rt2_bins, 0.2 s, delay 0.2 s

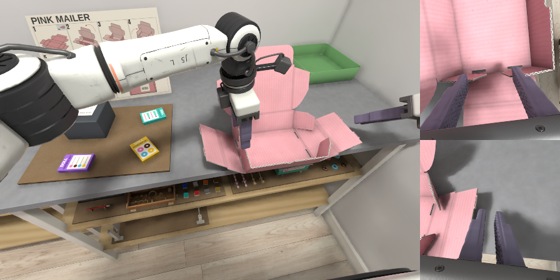R 487 -517 882, 61 23 -76, 3 -96 -27, 15. L 486 -148 883, 7 -17 -98, -100 -4 -7, 69. Base. Head -9 49. Camera 146 -11 1258, 65 -10 -75, -15 -99 0

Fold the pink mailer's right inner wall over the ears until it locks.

0 127 142 138 135 120 125 225 128 128 128 128 128 128 116 128 128 128 128 128
